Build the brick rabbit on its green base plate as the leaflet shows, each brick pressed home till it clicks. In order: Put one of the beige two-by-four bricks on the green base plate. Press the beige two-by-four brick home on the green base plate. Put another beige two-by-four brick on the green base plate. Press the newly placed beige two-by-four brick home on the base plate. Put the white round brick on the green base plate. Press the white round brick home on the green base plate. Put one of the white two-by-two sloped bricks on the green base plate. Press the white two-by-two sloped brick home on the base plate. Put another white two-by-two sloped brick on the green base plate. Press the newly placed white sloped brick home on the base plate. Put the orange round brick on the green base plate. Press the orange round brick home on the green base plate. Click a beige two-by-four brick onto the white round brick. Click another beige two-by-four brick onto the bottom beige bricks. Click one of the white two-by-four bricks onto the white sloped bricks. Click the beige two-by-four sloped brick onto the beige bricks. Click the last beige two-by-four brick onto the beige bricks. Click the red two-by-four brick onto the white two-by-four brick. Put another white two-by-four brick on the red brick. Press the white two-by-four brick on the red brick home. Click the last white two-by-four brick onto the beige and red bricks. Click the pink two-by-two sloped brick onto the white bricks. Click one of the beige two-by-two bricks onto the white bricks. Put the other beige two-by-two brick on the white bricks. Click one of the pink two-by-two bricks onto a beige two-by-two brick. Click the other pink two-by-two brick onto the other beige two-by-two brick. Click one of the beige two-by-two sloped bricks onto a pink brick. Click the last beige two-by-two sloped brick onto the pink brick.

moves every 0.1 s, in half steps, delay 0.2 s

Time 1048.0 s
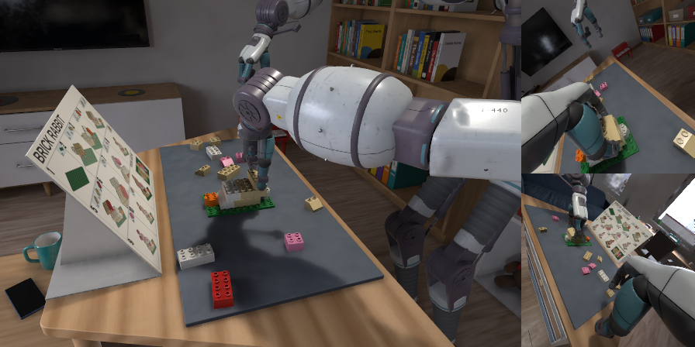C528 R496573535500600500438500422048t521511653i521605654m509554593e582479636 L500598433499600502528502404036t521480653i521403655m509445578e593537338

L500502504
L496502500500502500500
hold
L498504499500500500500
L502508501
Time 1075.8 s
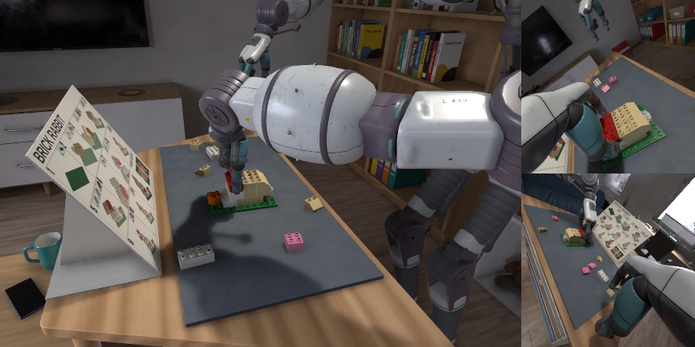C528 R497573535500600500437500422049t521511653i521605654m509554592e582480636 L486598430499600501526501404037t522481653i521404654m509444579e584536345

hold
hold
L498510499499500497500
L500502500
L500500500501500498500
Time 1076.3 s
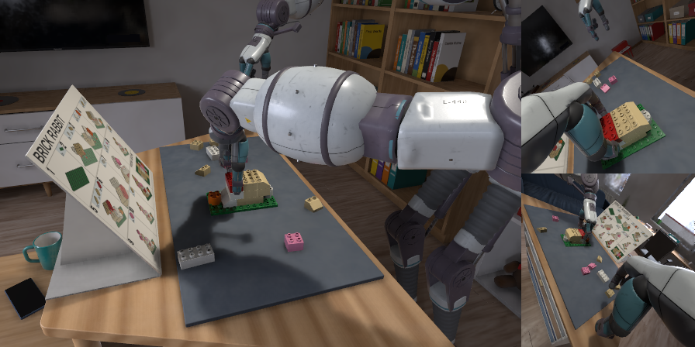C528 R497573535500600500437500422049t521511653i521605654m509554592e582480636 L486599430499600501526501404037t522481653i521404654m509444579e584536345

L501500498501502498500
hold
L503502499
L501502507
L500502512
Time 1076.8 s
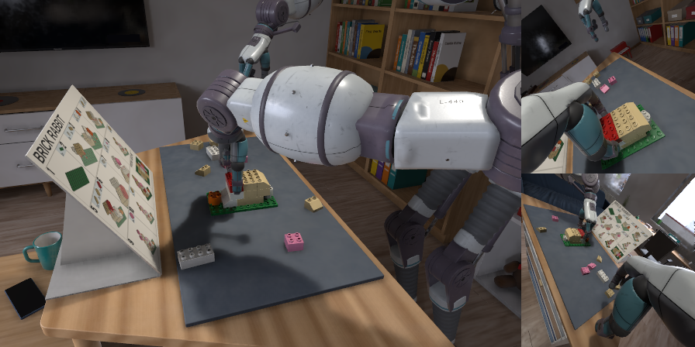C528 R496573535500600500437500422049t521511653i521605654m509554592e582480636 L486598430501600501525501403037t522481653i521404654m509444579e583536345

L503502504
L504502493
L501502498
L498502508
L498502508
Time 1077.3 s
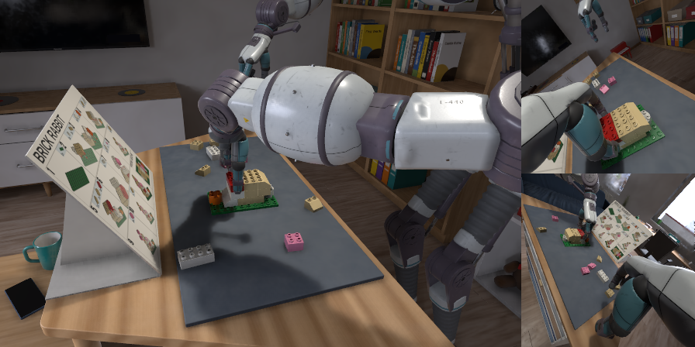C528 R496573535500600500437500422049t521511653i521605654m509554592e582480636 L487598431501600501525501403037t522481653i521404654m509444579e583536345

L500504500
L499508497
L499514497
L499520497e502502501
L499524497e502504501
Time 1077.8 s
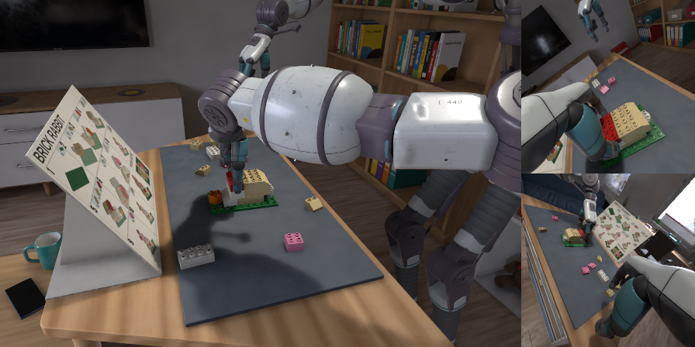C528 R497573535500600500437500422049t521511653i521605654m509554592e582480636 L486599432501600502525501403037t522481653i521404654m509444579e583536346

L499524497500500500500e502506501
hold
L499522497
hold
hold
L499528497
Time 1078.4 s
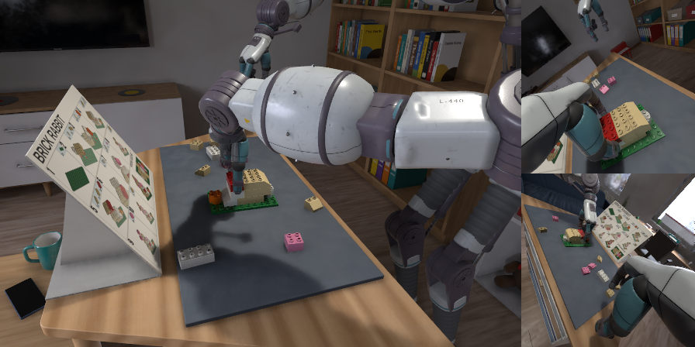C528 R497573535500600500437500422049t521511653i521605654m509554592e582480636 L486599432500600502525501403037t522481653i521404654m509444579e583536346

L499532497
L497532496
hold
L499530497
L504526497
L502516497
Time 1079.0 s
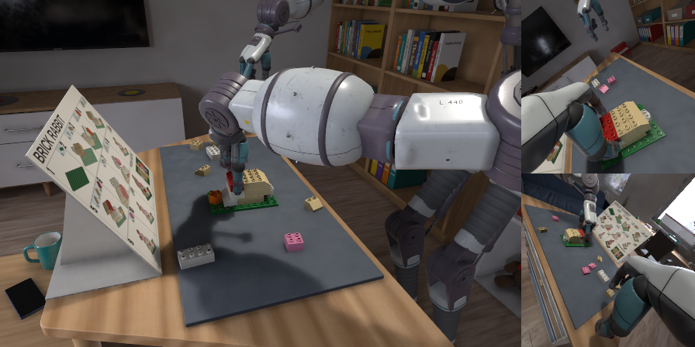C528 R497573535500600500437500422049t521511653i521605654m509554592e582480636 L486600432500600502525502403037t522481653i521404654m509444579e583536346

L499504497t501476496i503523496
L499504497t501492499i501508499
L499504497t500501500i500501500
Li500500501
Lt500501500i500501500
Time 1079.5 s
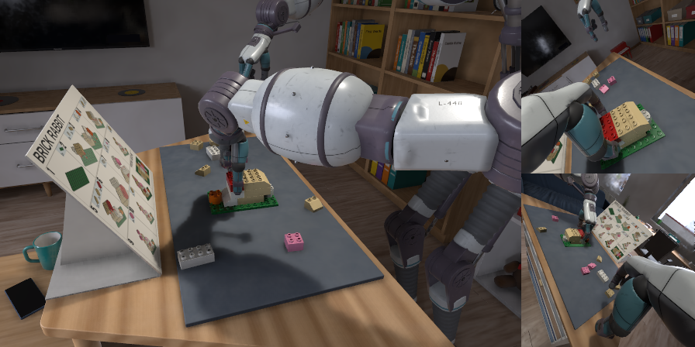C528 R496573535500600500437500422049t521511653i521605654m509554592e582480636 L486599431501600502525502403038t522482653i521403654m509444579e583536345

Lt500501500i500501500
Lt500503500i500499499
Lt500507500i501494500m500501504
Lt500506500i501493500m500500507
Lt499503500m500500507
Li500499500m500500508
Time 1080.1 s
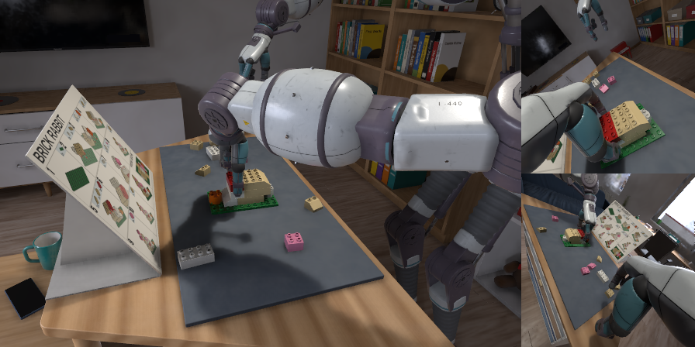C528 R496573535500600500437500422049t521511653i521605654m509554592e582480636 L486600431501600502525501403044t522486653i521399654m509445580e583536346

Lm500500506
Lm500501505
hold
Lm500500502
hold
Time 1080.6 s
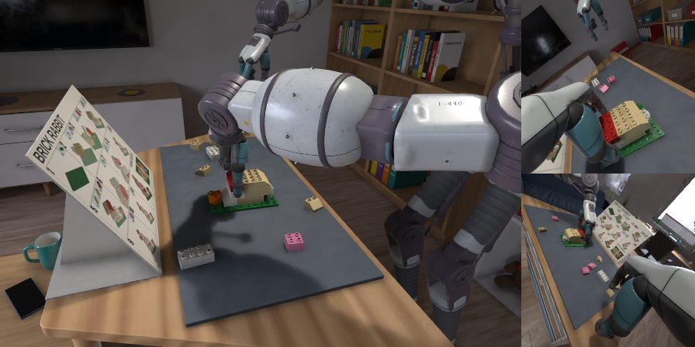C528 R496573535500600500437500422049t521511653i521605654m509554592e582480636 L486600431501600502525501403049t521489653i522395654m509445591e583536346

hold
L500486500t501496500i500504500
L501470498t501492500i500508500
L498454487t501489500i500511500
L493454471502498501500t500489500i500511500
L485468444502496501500t500498500i500503500e511478476
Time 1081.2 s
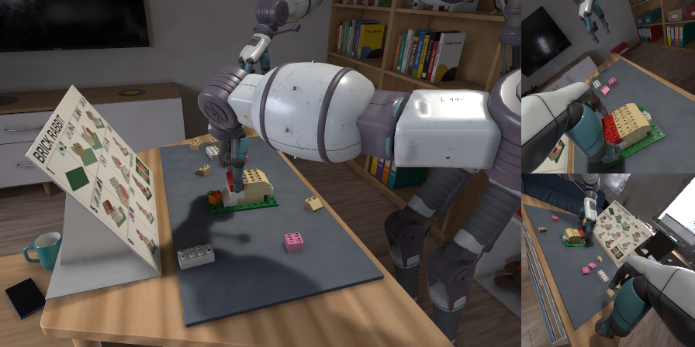C528 R496573535500600500437500422049t521511653i521605654m509554592e582480636 L486596431501600502525501403041t522484653i522400654m509445593e583535345

L479492418500494500500t500489499i501512499m500500497e516482475
L476508400500492500500t500501500i500501500m499500500e520488477
L474514394500492500500t500498500i500501500m500500501e521494479
L474514394502492501500t500495499i500505499m500500501e519496483
L474514394500492500500t501484497i502516497m500500496e515496485
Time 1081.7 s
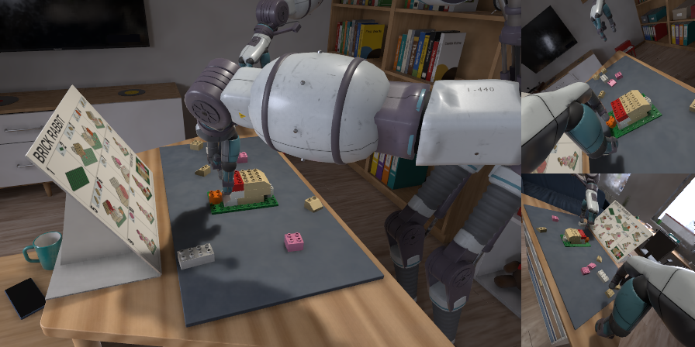C528 R496573535500600500437500422049t521511653i521605654m509554592e582480636 L482591413500600502530502405025t522474653i522412654m508445592e586531339

L476518400500492500500t500501501i500498501m500500501e510496490
L478524408500492500500i499493502m500500502
L480528420499492502500t499509502m500500502
L486530435t500503500
L490528453499496502500
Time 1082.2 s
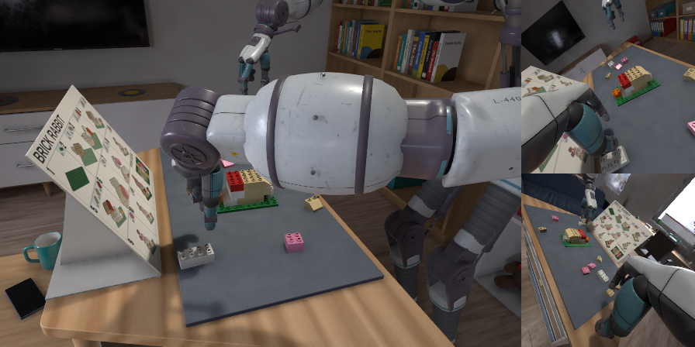C528 R496573535500600500437500422049t521511653i521605654m509554592e582480636 L476596388500600504536504407024t522472653i522412655m509445593e589530336

L492522468
L495514484
hold
hold
hold
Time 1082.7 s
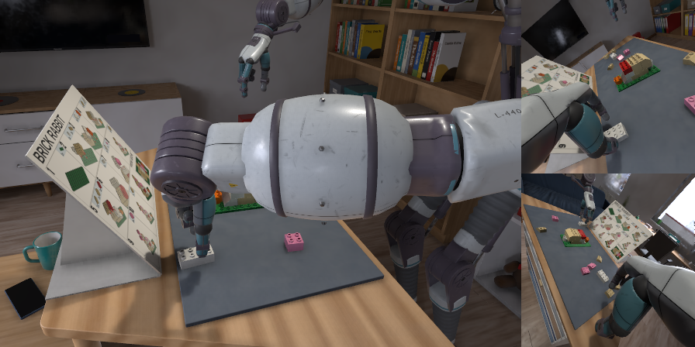C528 R496573535500600500437500422049t521511653i521605654m509554592e582480636 L473601379499600504538504408025t521474653i522411655m509445592e589532337

L500512500
L499526502
L499536502500502500500
L497532501
L500524500
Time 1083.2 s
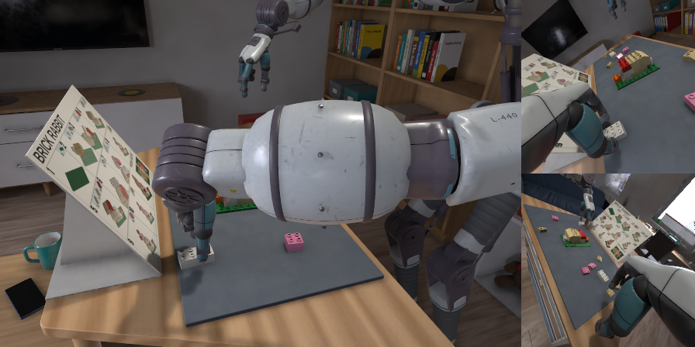C528 R496573535500600500437500422049t521511653i521605654m509554592e582480636 L473605379499600503538504408025t521474653i522411655m509445592e589534339

L501516498
L500508500
hold
hold
Lt500498500i500503500
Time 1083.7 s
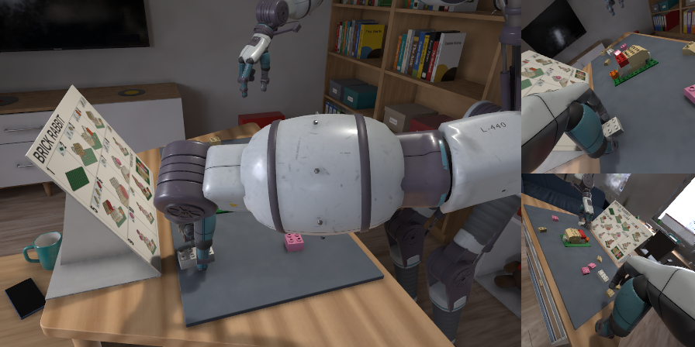C528 R496573535500600500437500422049t521511653i521605654m509554592e582480636 L473609379499600503537504407025t521474653i522411655m509445592e588536340

Lt500494500i501506500
Li501506500
Lt500495500i501506500m500500501
Lt500496500i500506500
Lt500496500i500506500
Lt500495499i500506498m500500499
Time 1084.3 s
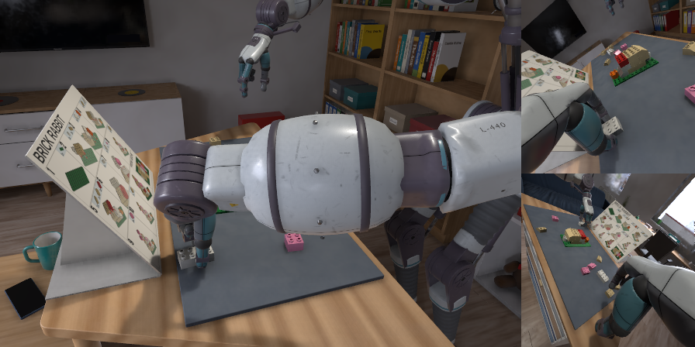C528 R496573535500600500437500422049t521511653i521605654m509554592e582480636 L473609379499600503537504407016t522468653i523418655m509446593e588536340

Lt501484496i503516495m500500496
Lt502474492i504526491
Lt503472491i505527490m500500496
Lt503471490i505529489m500500496
Lm500500496
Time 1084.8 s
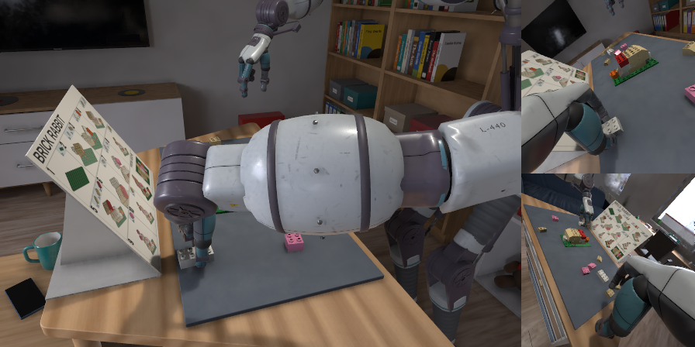C528 R496573535500600500437500422049t521511653i521605654m509554592e582480636 L473609379499600503538504407013t521466653i523421655m509445589e588536340

Lm500500496
Lm500500496
hold
Lm500500496
L502492501e499490493
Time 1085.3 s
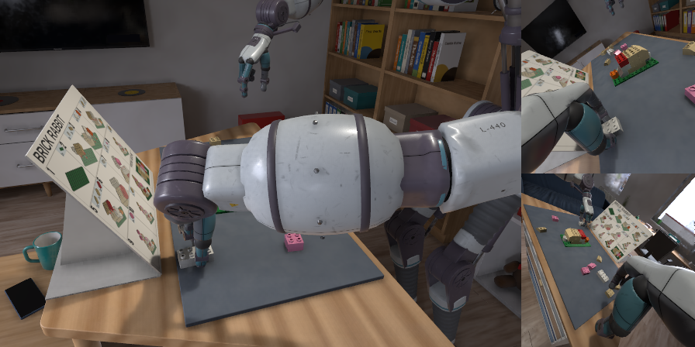C528 R496573535500600500437500422049t521511653i521605654m509554592e582480636 L473609379499600503538504407012t521466653i523421655m509445583e588536340

L501478503
L504468514t504471491m500499498
L510468535500502500500
L518468558500504500500
L520464575500504500500
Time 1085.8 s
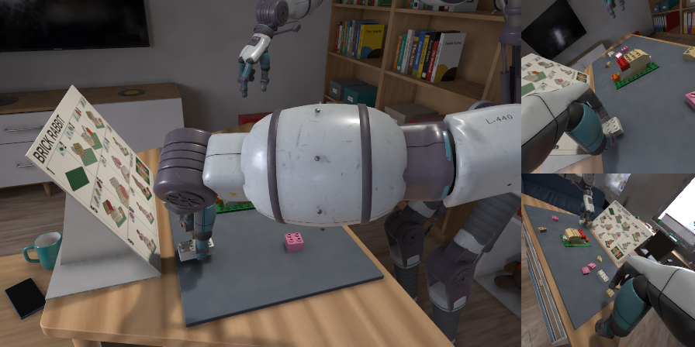C528 R496573535500600500437500422049t521511653i521605654m509554592e582480636 L474605381498600503538503407013t521466653i523421655m509445579e589533339

L523462586501506498500
L525462591501506498500e497490498
L525462594501506498500e493488501
L525460594500506500500e490490501
L525464594502506501500e487496507
